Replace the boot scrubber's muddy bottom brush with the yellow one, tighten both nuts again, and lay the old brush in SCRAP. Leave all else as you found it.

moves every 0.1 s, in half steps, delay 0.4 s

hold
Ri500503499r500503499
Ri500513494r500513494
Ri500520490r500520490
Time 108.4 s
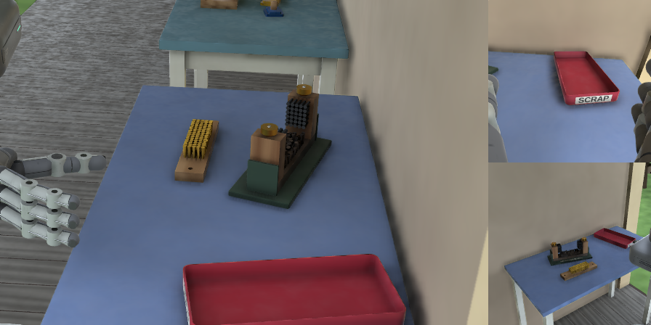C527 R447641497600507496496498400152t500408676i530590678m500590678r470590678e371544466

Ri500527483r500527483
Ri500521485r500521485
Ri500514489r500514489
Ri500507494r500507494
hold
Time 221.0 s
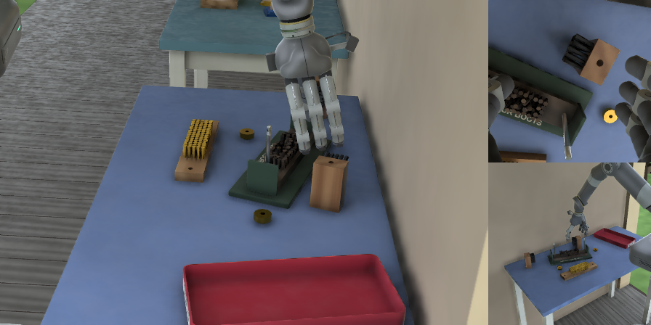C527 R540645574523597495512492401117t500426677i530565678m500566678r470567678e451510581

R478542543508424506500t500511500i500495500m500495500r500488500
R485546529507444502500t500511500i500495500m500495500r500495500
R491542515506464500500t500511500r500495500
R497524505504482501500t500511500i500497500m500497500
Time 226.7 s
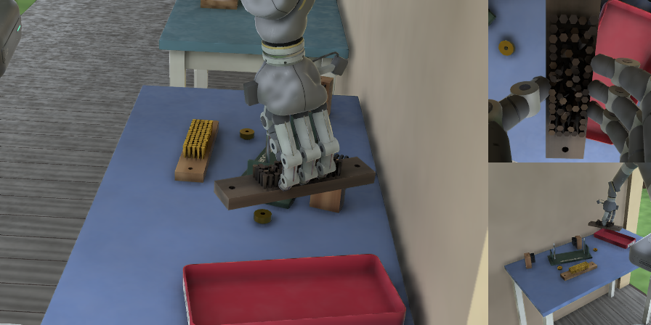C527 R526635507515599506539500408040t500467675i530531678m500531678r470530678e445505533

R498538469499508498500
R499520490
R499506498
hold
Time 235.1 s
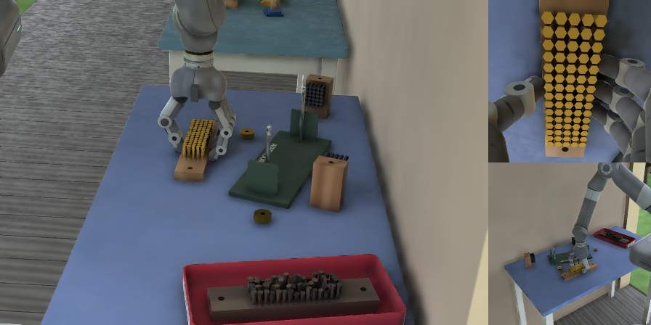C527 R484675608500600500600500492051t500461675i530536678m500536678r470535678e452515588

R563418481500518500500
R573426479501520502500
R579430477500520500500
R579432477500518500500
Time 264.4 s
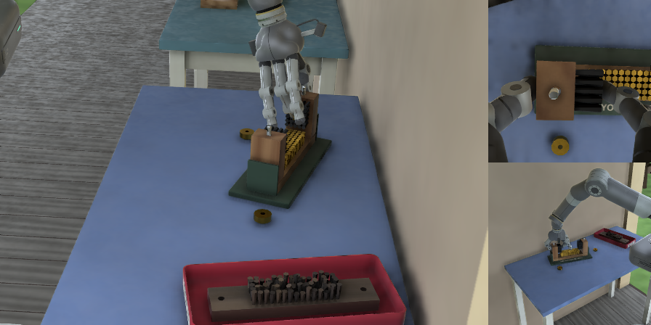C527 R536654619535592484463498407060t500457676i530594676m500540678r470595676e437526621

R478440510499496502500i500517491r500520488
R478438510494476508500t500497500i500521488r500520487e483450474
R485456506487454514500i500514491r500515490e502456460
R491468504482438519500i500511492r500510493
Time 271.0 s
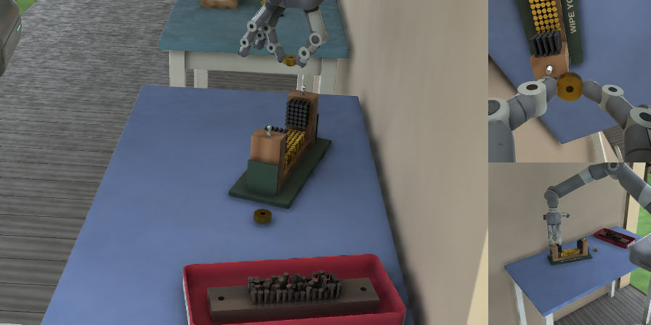C527 R532628624500600500411500546024t500475675i530595676m500523678r470594676e461520567

hold
hold
hold
hold
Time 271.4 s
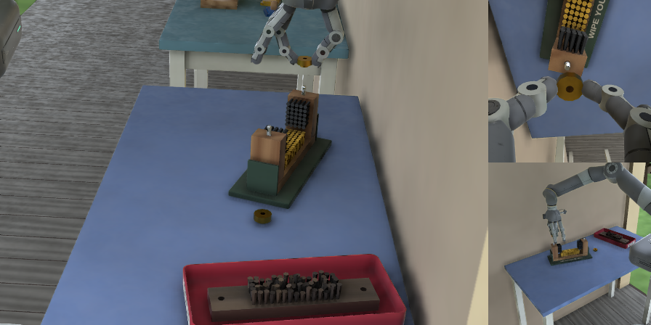C527 R538630622500600500401500515024t500475675i530595676m500523678r470594676e464526566

R498500501
hold
hold
hold
R500514500
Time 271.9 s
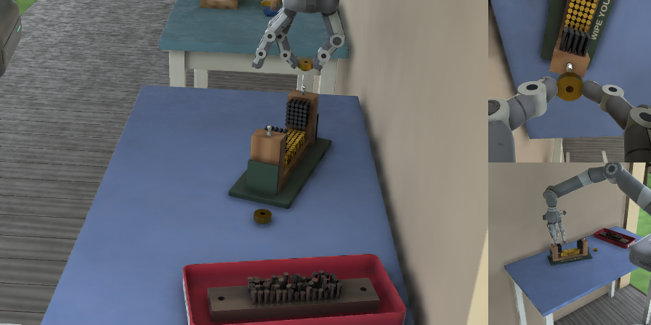C527 R538631622500600500401500514024t500475675i530595676m500523678r470594676e465526566

R500528500
R502534499
R502532499
R500528500
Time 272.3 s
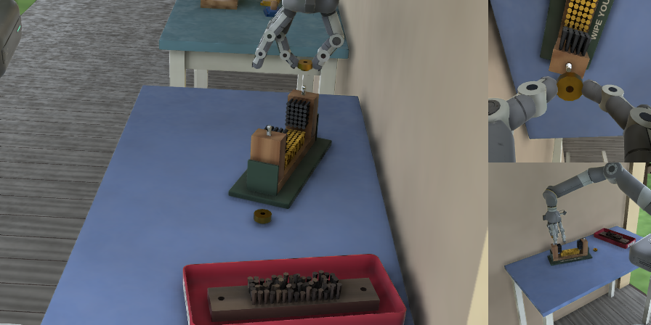C527 R538631622500600500401500514024t500475675i530595676m500523678r470594676e465526566

R498524501
R500522500
R500520500
R500512500
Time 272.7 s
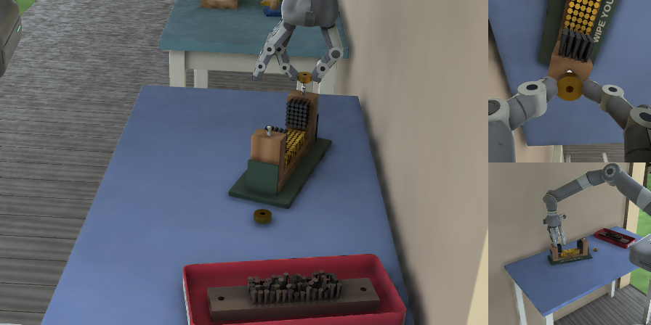C527 R538638622500600500401500514024t500475675i530595676m500523678r470594676e466529566

hold
hold
hold
R498500501500514500500
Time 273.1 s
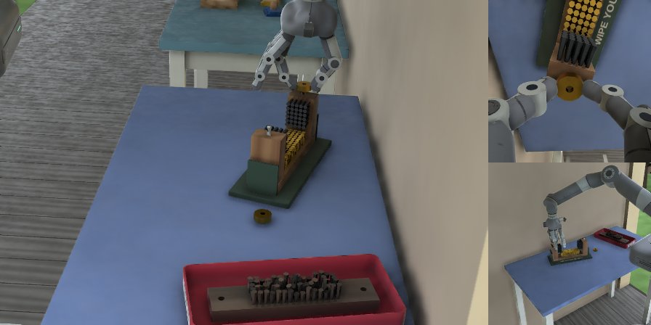C527 R539643622500600500401500514024t500475675i530595676m500523677r470594676e468532567

R498500501500532500500
R498500501500560500500
R498500501500584500500
R498500501500598500500
R498500501500602500500e497494513
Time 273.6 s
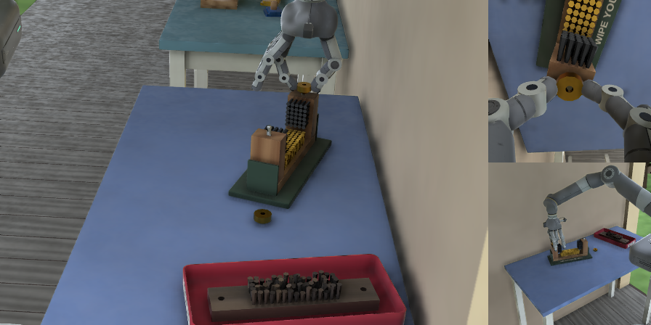C527 R539643622500600500402500518024t500475675i530595676m500523677r470594676e468532567

R498500501500602500500
R498500501500604500500
R498500501500604500500
R498500501500602500500
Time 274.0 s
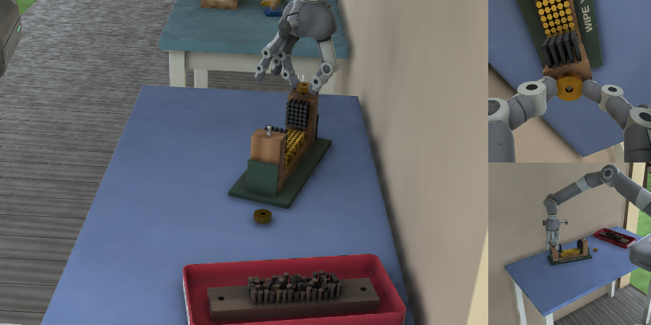C527 R539643622500600500428500570024t500475675i530595676m500522677r470594676e466530570

R498500501500602500500
R498500501500602500500
R498500501500602500500
R498500501500602500500
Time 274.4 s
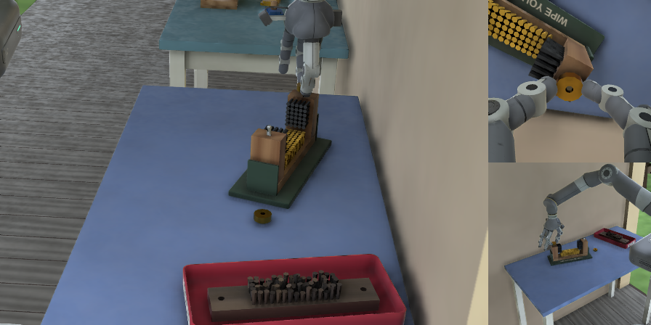C527 R539643622500600500499500600024t500475675i530595676m500522677r470594676e465528574

R498500501500604500500
R498500501500604500500
R498500501500602500500
R498500501500602500500
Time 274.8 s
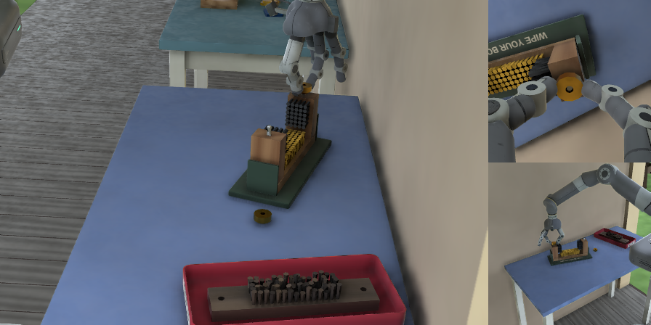C527 R539643622500600500570500571024t500475675i530595676m500523677r470594676e463527579

R498500501500602500500
R498500501502602499500e493498520
R498500501502604499500
R498500501500604500500
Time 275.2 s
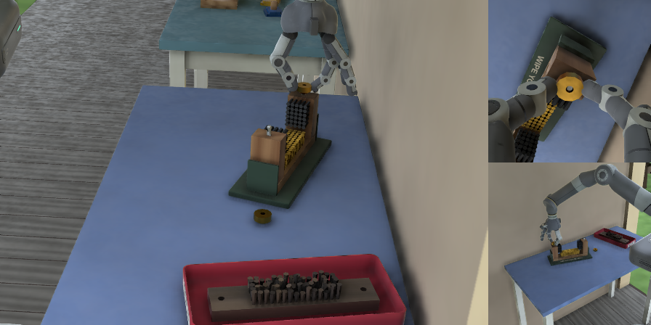C527 R539643622500600500600500500024t500475675i530595676m500523678r470594676e461526585

R498500501500602500500
R500500500500602500500
R500500500501602502500
R500500500500602500500
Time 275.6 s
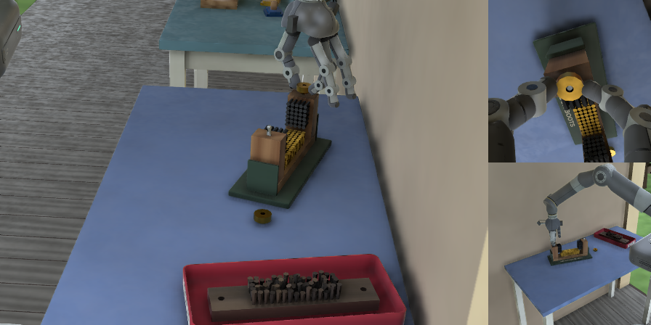C527 R539643622500600500570500428024t500475675i530595676m500523678r470594676e458525590

R498500501500602500500
R498500501500602500500
R500502500500602500500e490508525
R500500500500598500500
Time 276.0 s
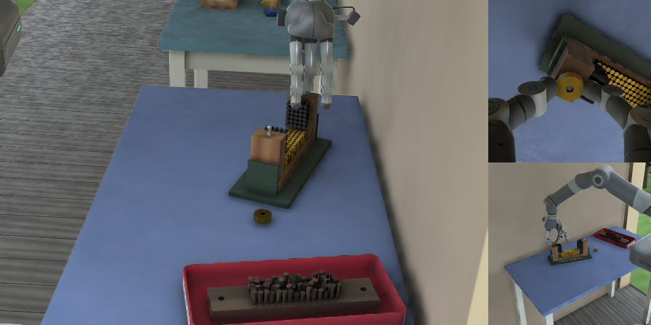C527 R539643622500600500498500400024t500475675i530595676m500523678r470594676e456526597

R500500500500564500500
hold
hold
hold
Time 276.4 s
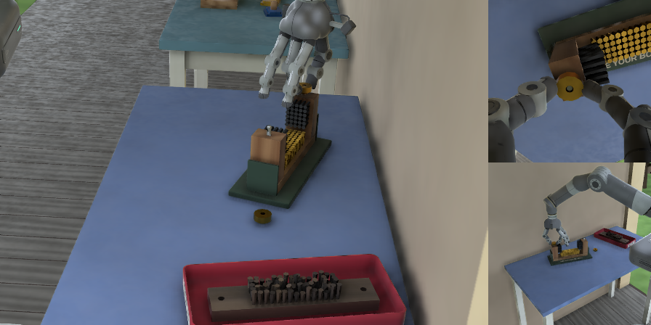C527 R539644622500600500428500431024t500475675i530595676m500523678r470594676e454528603

Rt500508498m500488496
Rt500501500m500499500
Rt500499500m500501500
R498502501500492500500t500497500m500502500
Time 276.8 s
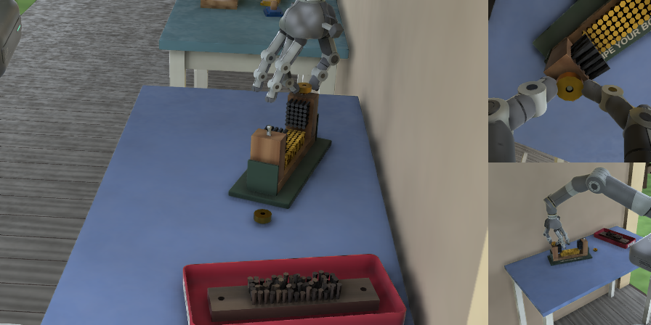C527 R539644622500600500411500454024t500475675i530595676m500523678r470594676e453529606

R498502499500454500500t500496500m500503500
R499500496500412500500t500494500i500507497m500506500r500507497
R499498496500394500500i500516491r500518490
R499500498500392500500i500519489r500520488
R502500499500390500500i500516489r500518488
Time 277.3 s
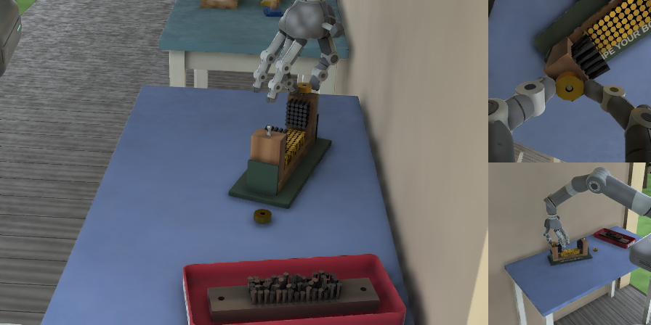C527 R538644622500600500415500447029t500472676i530595676m500525678r470594676e453528605

R502500499500390500500i500514490r500513491
R502498499502392499500i500510492r500509493
R500498500500392500500r500505496
R500500500500392500500
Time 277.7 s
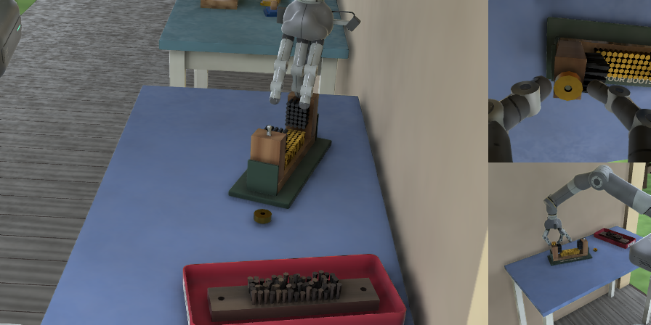C527 R538644621500600500479500402040t500467676i530612667m500530678r470612666e455526599

R501502502501390502500r500503497e517504462
R502500499501392502500i500501499r500502498
R502498499500396500500
R501498502500396500500r500503497
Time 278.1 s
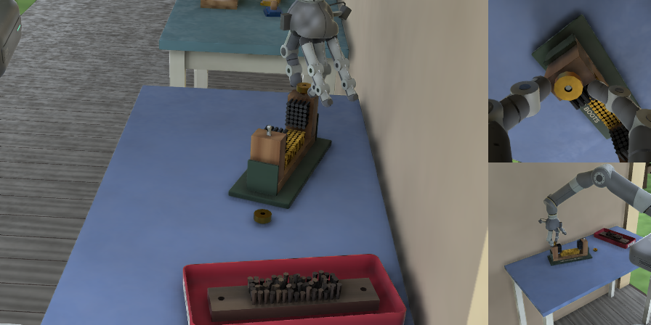C527 R539644621501600500559499419040t500467676i530623658m500531678r470622659e458525593

R499500502500396500500r500503497
R500502500500396500500
R500500500500396500500
R498500501501396502500
